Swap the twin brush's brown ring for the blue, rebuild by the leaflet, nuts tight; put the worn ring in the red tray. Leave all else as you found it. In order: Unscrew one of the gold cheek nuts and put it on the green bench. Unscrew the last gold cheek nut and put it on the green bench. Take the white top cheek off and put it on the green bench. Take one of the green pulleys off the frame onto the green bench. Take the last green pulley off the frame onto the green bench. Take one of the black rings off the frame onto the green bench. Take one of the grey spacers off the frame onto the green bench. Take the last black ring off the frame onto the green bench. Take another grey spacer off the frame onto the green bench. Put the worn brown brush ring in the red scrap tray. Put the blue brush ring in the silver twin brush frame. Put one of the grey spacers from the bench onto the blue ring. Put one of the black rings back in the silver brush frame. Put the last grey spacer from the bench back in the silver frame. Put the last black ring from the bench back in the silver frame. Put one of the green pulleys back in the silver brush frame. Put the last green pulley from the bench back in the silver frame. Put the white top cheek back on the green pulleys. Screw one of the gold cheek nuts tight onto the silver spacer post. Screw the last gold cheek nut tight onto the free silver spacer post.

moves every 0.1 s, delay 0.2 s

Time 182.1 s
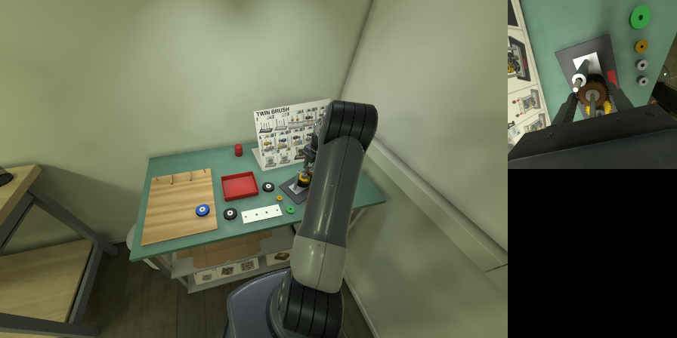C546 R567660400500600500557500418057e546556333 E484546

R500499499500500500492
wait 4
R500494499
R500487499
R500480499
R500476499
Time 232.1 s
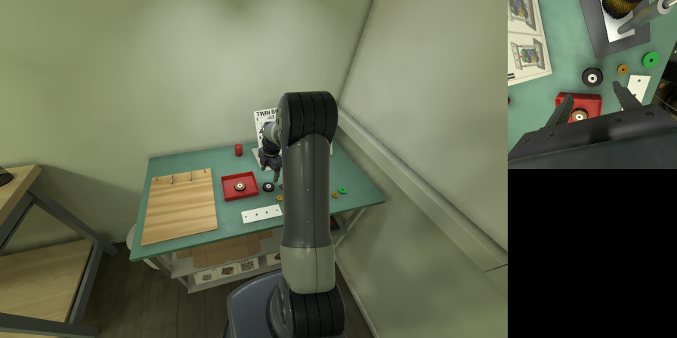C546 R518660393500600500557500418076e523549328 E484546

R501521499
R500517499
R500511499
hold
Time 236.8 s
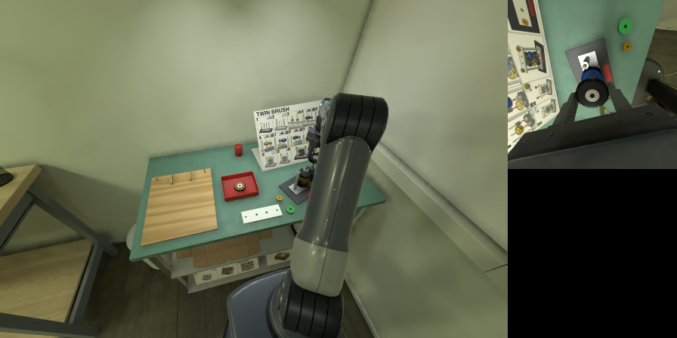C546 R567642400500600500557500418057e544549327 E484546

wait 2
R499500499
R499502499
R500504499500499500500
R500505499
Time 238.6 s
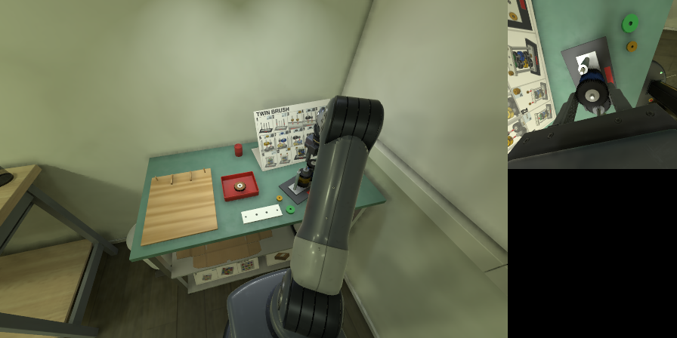C546 R567650400500600500557500418057e545552329 E484546

R500504499
R500504499
R500503499
hold
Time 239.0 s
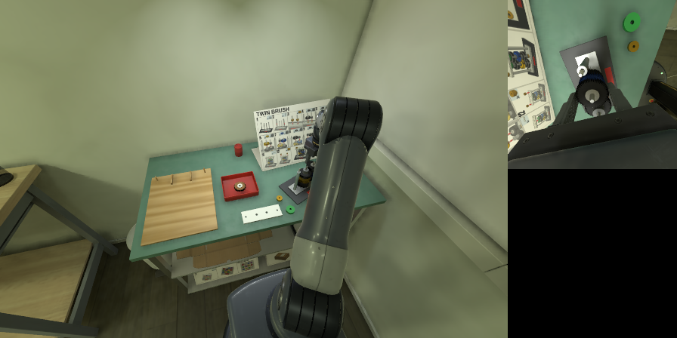C546 R567652400500600500557500418057e545552330 E484546

hold
R500500500500500500515
hold
hold
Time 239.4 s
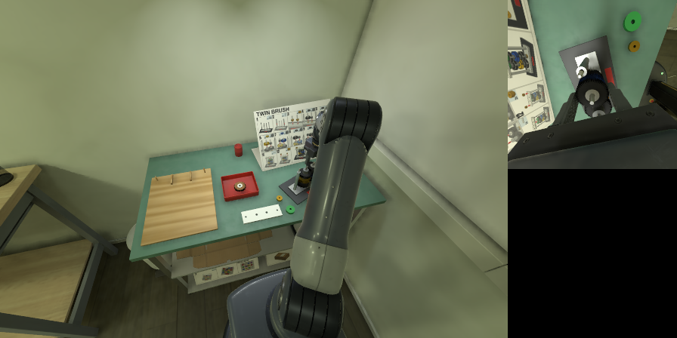C546 R567653400500600500557500418060e545553330 E484546

hold
hold
R500499499
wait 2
R500493499
R500485499
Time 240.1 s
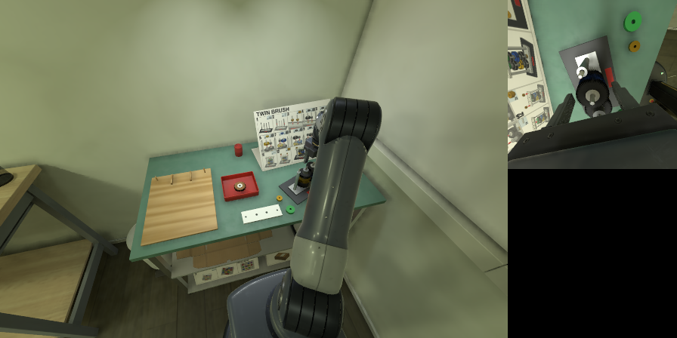C546 R567653400500600500557500418072e545553330 E484546

R500474499
R501466499500500500484
R506465497
R514471495
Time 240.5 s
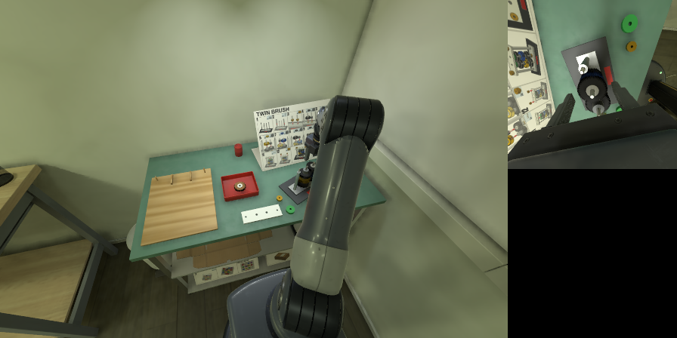C546 R567645400500600500557500418072e544549327 E484546

R529482490
R542493486
R552498483
R554501482500501500500
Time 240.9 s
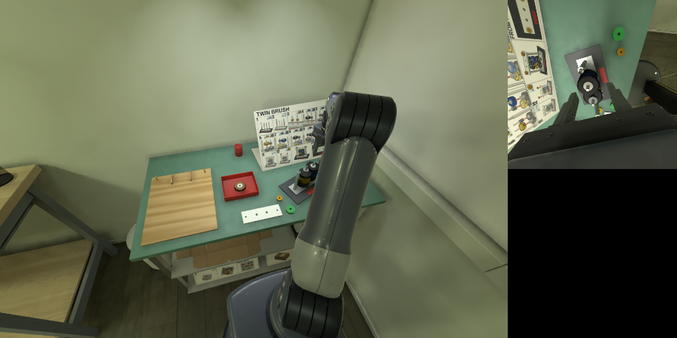C546 R576634397500600500557500418056e549547323 E484546

R550506484
R543513486
R529527490
R517539493
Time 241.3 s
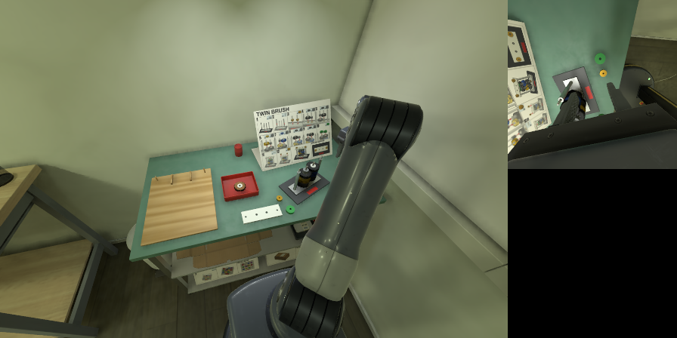C546 R598636390500600500557500418056e559550322 E484546

R506540497
R501537499
R499528499
R499521499
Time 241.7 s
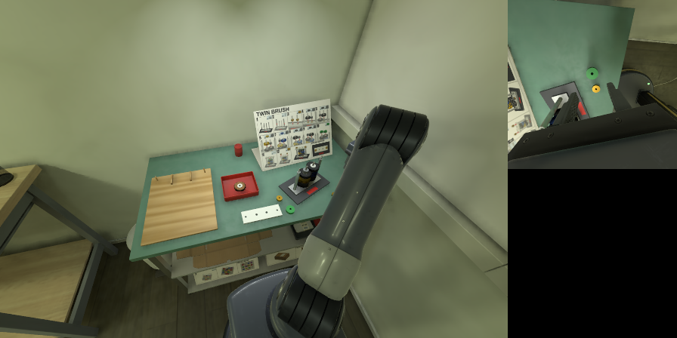C546 R605652388500600500557500418056e564556326 E484546

R500515499
R500513500
R499516499
R499521499
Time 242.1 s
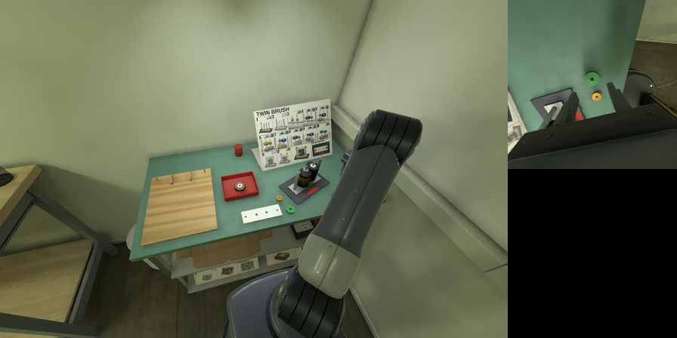C546 R605661388500600500557500418056e565559328 E484546

R499518499
R500510500
R500504499
hold
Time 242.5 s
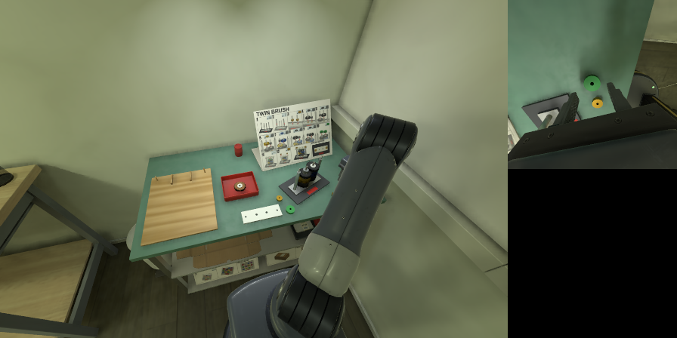C546 R605669388500600500557500418056e567563330 E484546

hold
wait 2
R499505500
R499512500
R499518499
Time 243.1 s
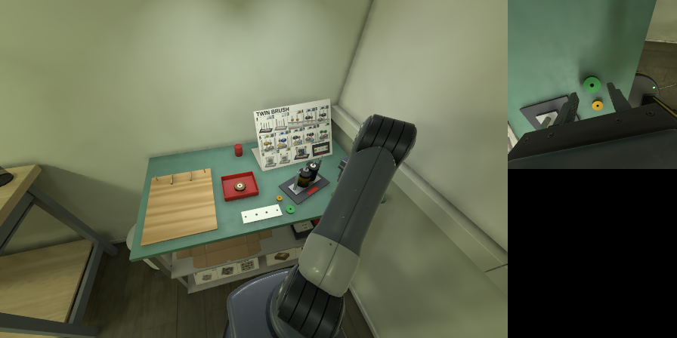C546 R605670388500600500557500418056e567563331 E484546

R500519499
R500516499
R500510499501500500475
R499505499
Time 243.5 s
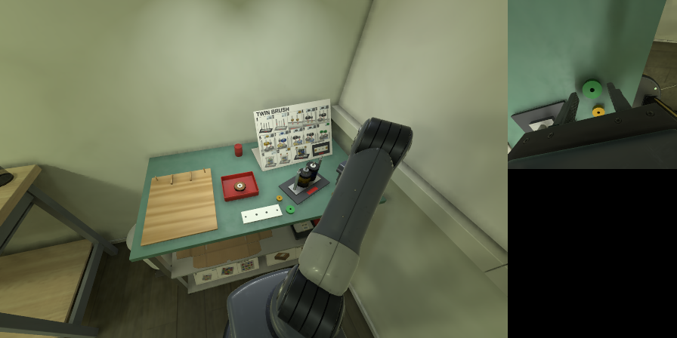C546 R605678388500600500557500418056e568567333 E484546

hold
hold
hold
hold
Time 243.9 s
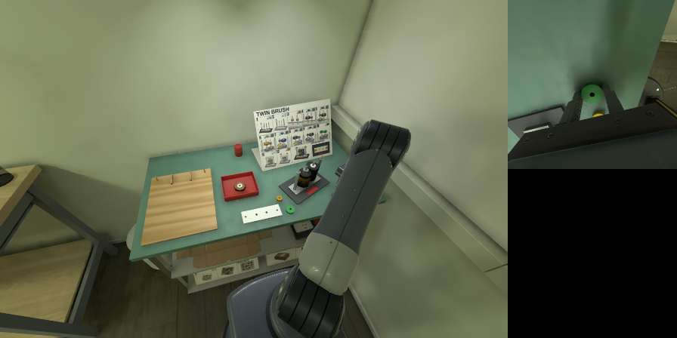C546 R605680388500600500557500418037e569568333 E484546

R500499499500500500492
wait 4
R500493500
R500485500
R499473499
R499462499
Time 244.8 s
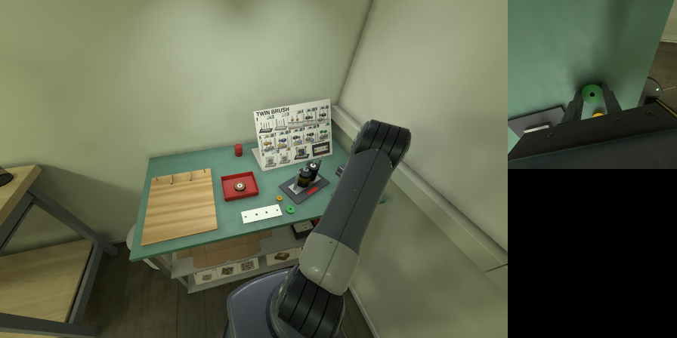C546 R605678388500600500557500418037e568566333 E484546

R500452499
R500445500
R499442500
R497444500
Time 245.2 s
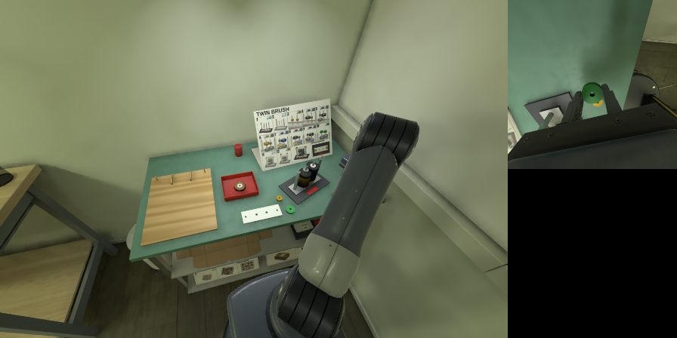C546 R605660388500600501557500418037e564557326 E484546

R488453503
R476464507
R462480511
R451491515
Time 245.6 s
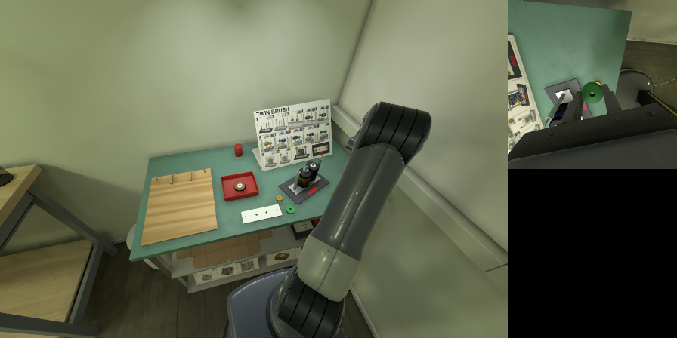C546 R601638389500600501557500418037e558550321 E484546

R448497516
R450499515
R457501513
R466505510
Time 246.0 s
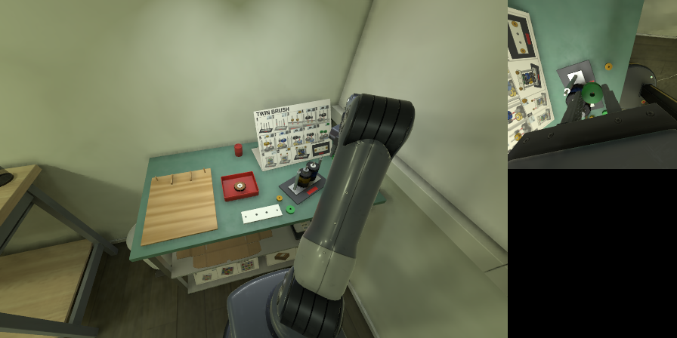C546 R580634396500600500557500418037e548547323 E484546

R477512506
R487518503
R495516501500499500500
R499510500
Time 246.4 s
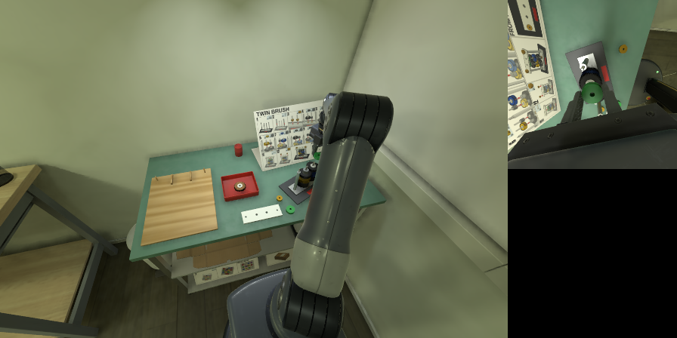C546 R567638400500600500557500418037e544548326 E484546

R500504499
hold
hold
hold
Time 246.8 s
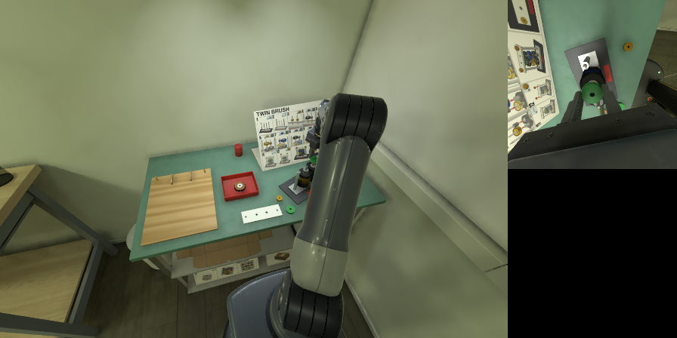C546 R566642400500600500557500418037e544549327 E484546

R500500499
R500502499
R500504499
R500505499
R500505499
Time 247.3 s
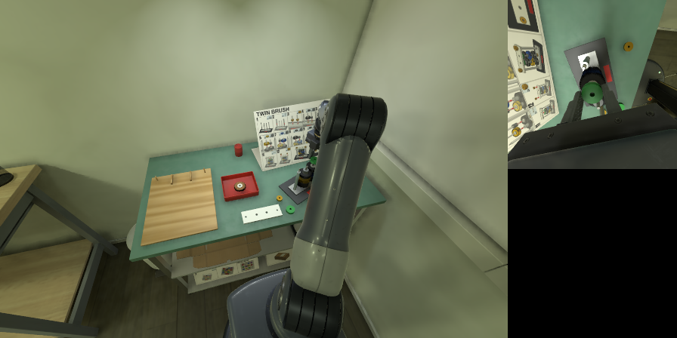C546 R566643400500600500557500418037e544549327 E484546

R500504499
R500504499
R500505499
R500505499
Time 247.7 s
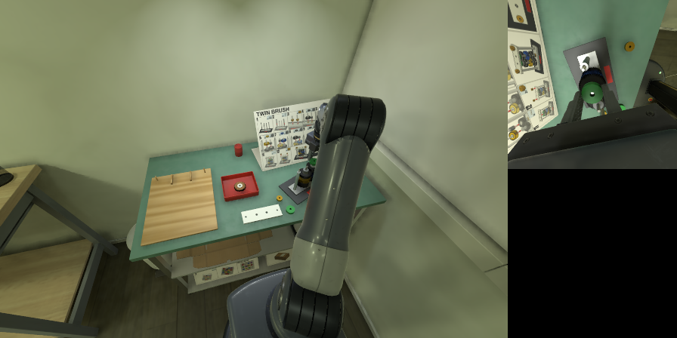C546 R566646400500600500557500418037e544550328 E484546

R500505499
R500504499
R500504499
R500503499
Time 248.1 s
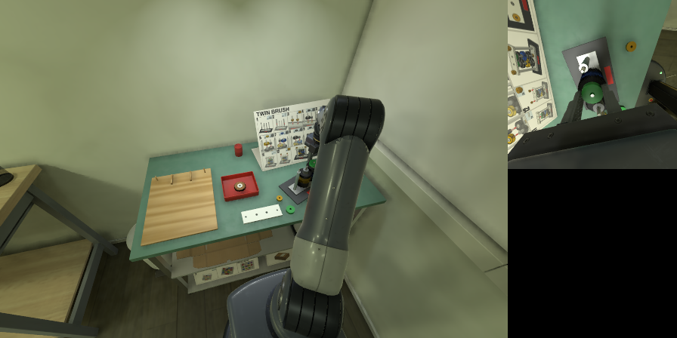C546 R566648400500600500557500418037e545551329 E484546

hold
hold
R500499499500500500515
hold
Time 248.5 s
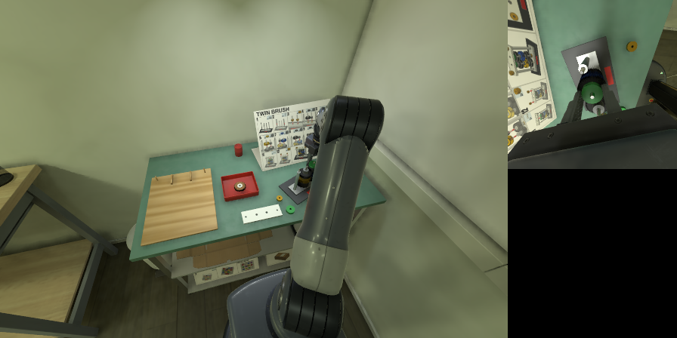C546 R566649400500600500557500418037e545551329 E484546

hold
hold
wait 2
R500494500
R500486499
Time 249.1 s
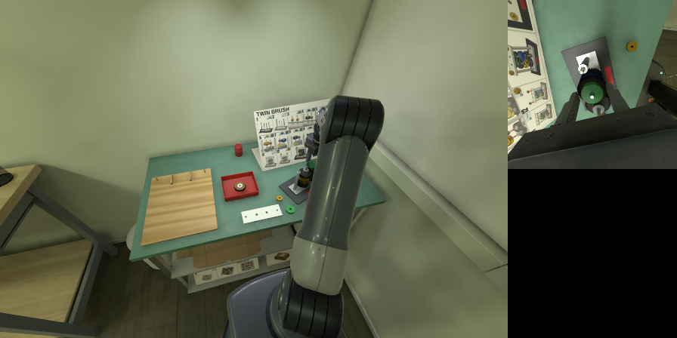C546 R566649400500600500557500418052e545551329 E484546

R500475498
R498468496500500500504
R492472487
R484481476
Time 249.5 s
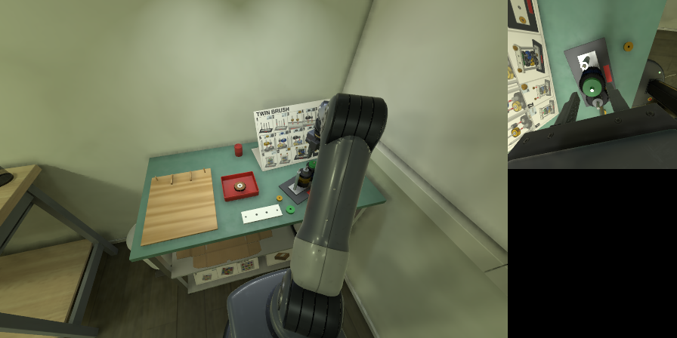C546 R566639400500600500557500418055e544548325 E484546

R476490464
R469496455
R467499451
R467500451
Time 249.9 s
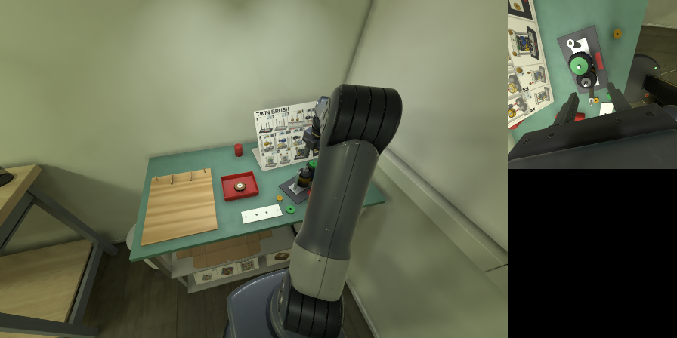C546 R554634383500600500557500418056e538538312 E484546

R469505455500501501500
R473513461
R482526473
R490538485
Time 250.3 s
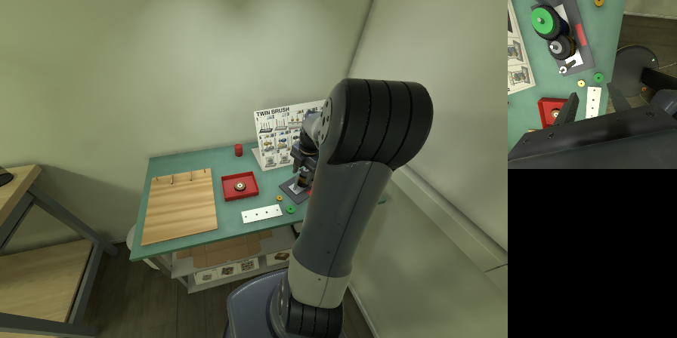C546 R544636365500600501557501418056e533530296 E484546

R496541494
R499537498
R500528499
R501521500
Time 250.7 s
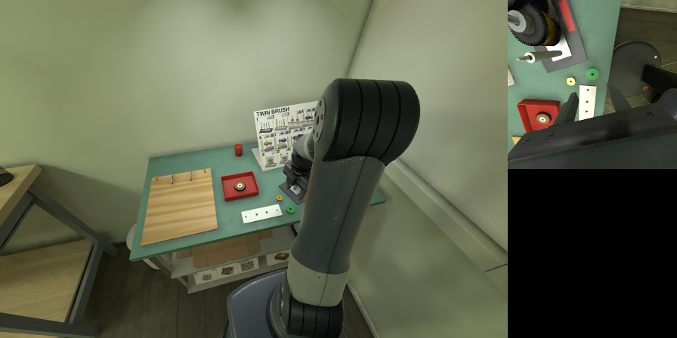C546 R541653361500600500557500418056e534533304 E484546

R501516500
R500514499
R500517499
R500521500
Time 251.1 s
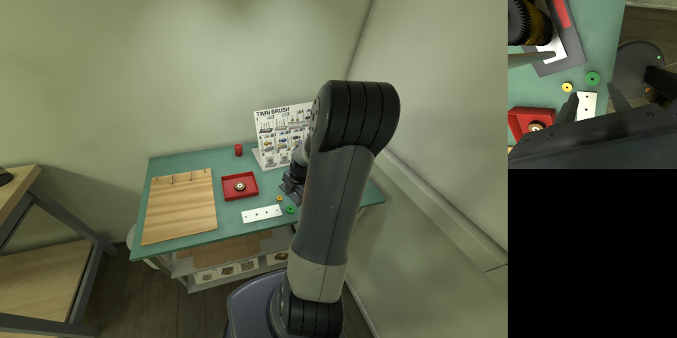C546 R540662362500600500557500418056e533537311 E484546

R500518500
R500511500
R500505499
hold
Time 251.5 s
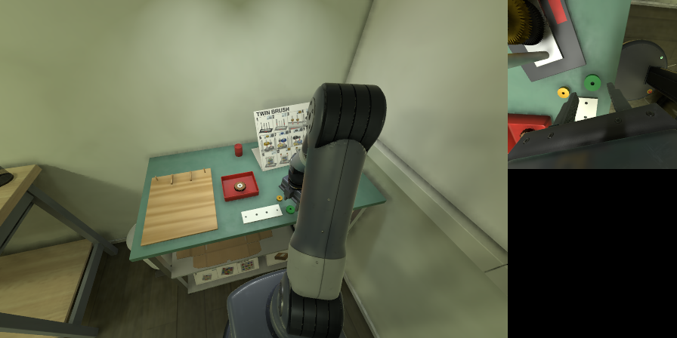C546 R540670362500600500557500418056e534540317 E484546

hold
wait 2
R501505500
R501512500
R501518500
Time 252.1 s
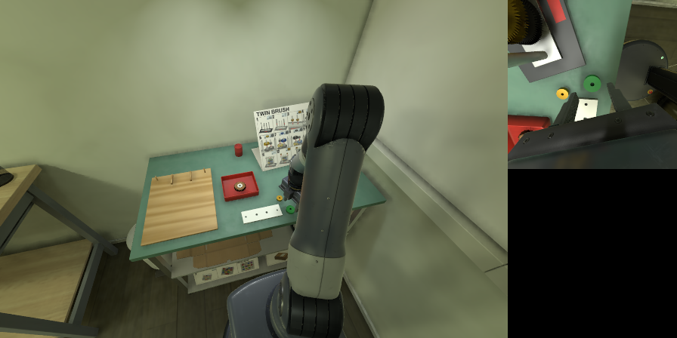C546 R540670362500600500557501418056e534541318 E484546

R501520499
R500517499
R500510499500500500475
R500504500
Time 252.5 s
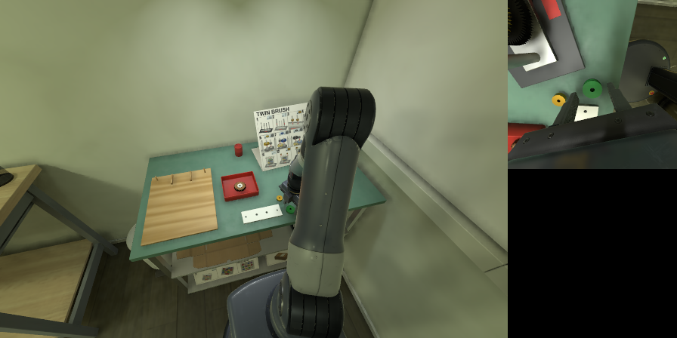C546 R540678362500600500557500418056e535545324 E484546

hold
hold
hold
hold
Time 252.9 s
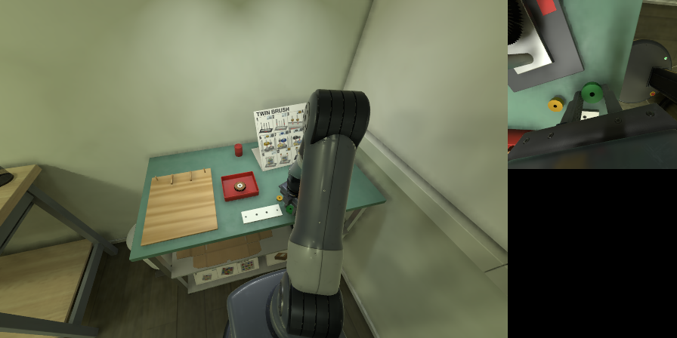C546 R540680362500600500557500418037e535546325 E484546

R500499499500500500492
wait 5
R501493500
R501484500
R500470500
R500457499
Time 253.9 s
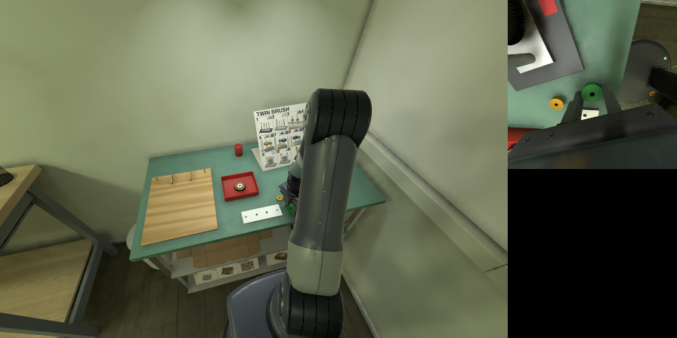C546 R540677362500600500557500418037e535544322 E484546

R500447499
R500441500
R501440503
R504443506
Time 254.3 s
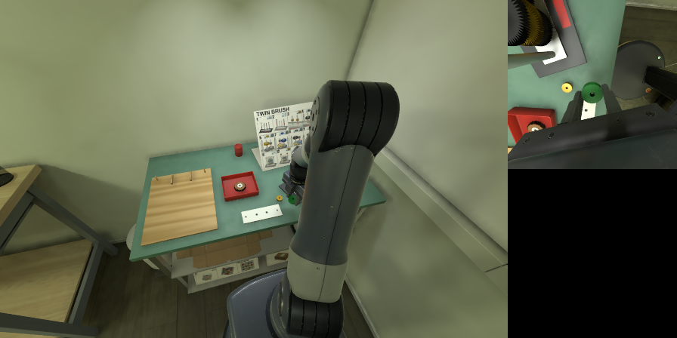C546 R540655362500600501557501418037e532534305 E484546

R511458518
R518472532
R524488544
R528496551500500499500
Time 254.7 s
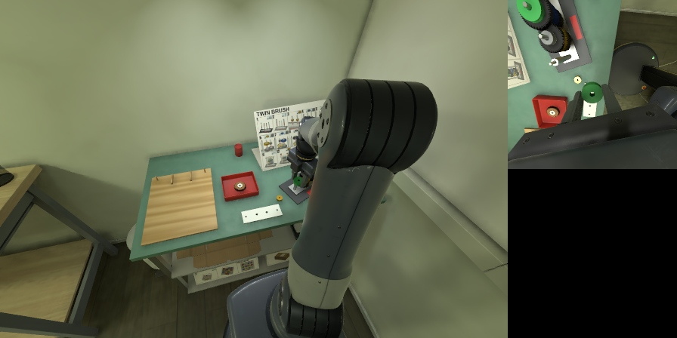C546 R545634369499600500557500418037e534531299 E484546

R525502547
R522504539
R515511526
R509518515
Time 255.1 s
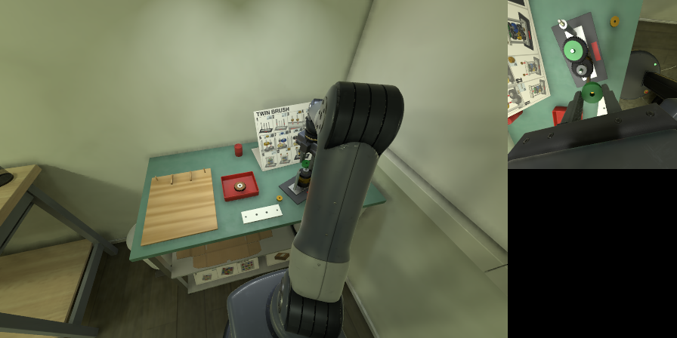C546 R555635390500600500557500418037e538540316 E484546

R503517507
R501512502
R500505499
hold
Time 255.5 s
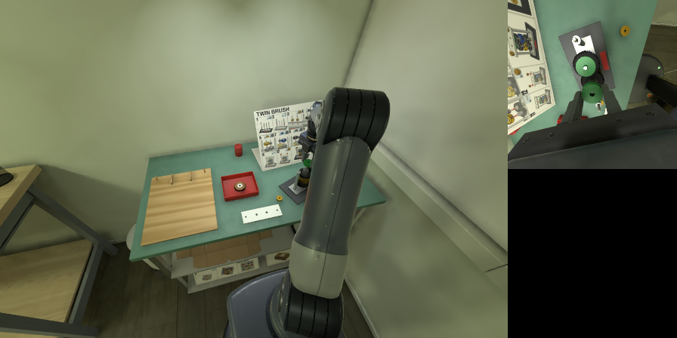C546 R558642394500600500557500418037e540544322 E484546

hold
hold
R500501499
R499502499
R499504498
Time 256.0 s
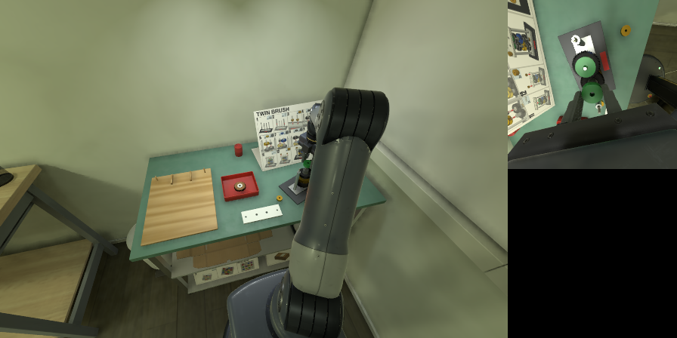C546 R558642394500600500557500418037e540544322 E484546

R500505498
R500505499
R500504500
R500504500
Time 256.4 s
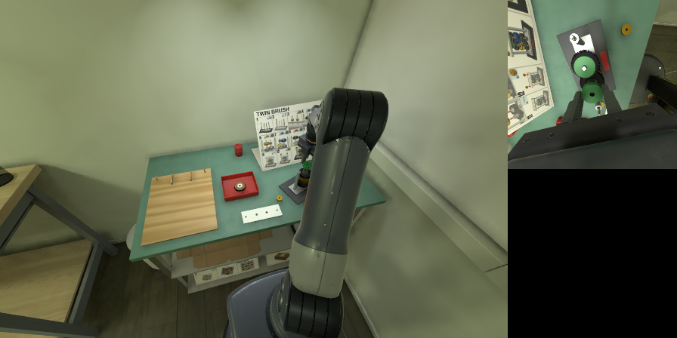C546 R558644394500600500557500418037e540545322 E484546

R500504499
R500505499
R500505499
R500504499
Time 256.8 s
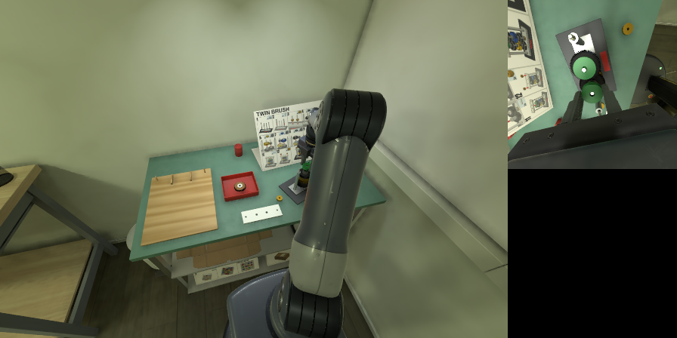C546 R557646394500600500557500418037e540546323 E484546

R500504499
R500503499
hold
R500500499
